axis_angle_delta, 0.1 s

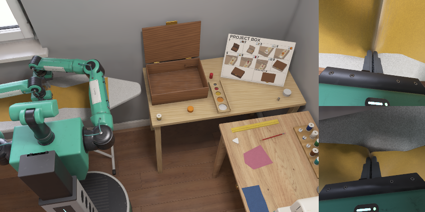R 615 107 919, 1 -1 -100, 2 -100 1, 2. L 449 103 921, 1 0 -100, 3 -100 0, 2. Base. Camera -728 -446 2430, 57 -7 -82, -15 -99 -3

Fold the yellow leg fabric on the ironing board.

right position: 0.0 -0.6 4.0; rotation: 0.29 0.28 0.92 0.6; gripper: 0.0
left position: -0.1 -0.4 4.1; rotation: -0.19 -0.12 0.97 0.8; gripper: 0.0
base: 0.0 0.0 0.0
